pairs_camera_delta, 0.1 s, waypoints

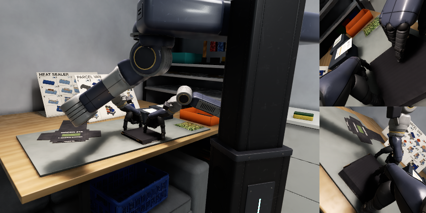R -28 126 1024, -14 96 25, -86 -24 45, 59, tips 15 -5 125, 16 95 126, 6 44 74, -10 40 66, -22 40 59. L -136 113 1114, -5 98 19, -75 9 -65, 50, tips 14 -3 125, 15 -92 125, 6 -44 74, -10 -41 66, -22 -39 59. Base. Camera 363, 4 -98 -20

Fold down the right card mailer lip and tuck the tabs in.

R: position x=-4 y=+4 z=+6 rotation rx=+0.0 ry=+0.6 rz=-0.4 grip=-1 thumb thumb_x=+0 thumb_y=+0 thumb_z=+0 index index_x=-1 index_y=+0 index_z=+0 middle middle_x=+0 middle_y=+0 middle_z=+0 ring ring_x=+0 ring_y=+0 ring_z=+1 little little_x=+0 little_y=+0 little_z=+0 | L: position x=+0 y=+0 z=+0 rotation rx=+0.1 ry=-0.6 rz=+0.1 grip=+1 thumb thumb_x=+0 thumb_y=+0 thumb_z=+0 index index_x=+0 index_y=+0 index_z=+0 middle middle_x=+0 middle_y=+0 middle_z=+0 ring ring_x=+0 ring_y=+0 ring_z=+0 little little_x=+0 little_y=+0 little_z=+0 | base forward=+0 left=+0 turn_left=+0.0
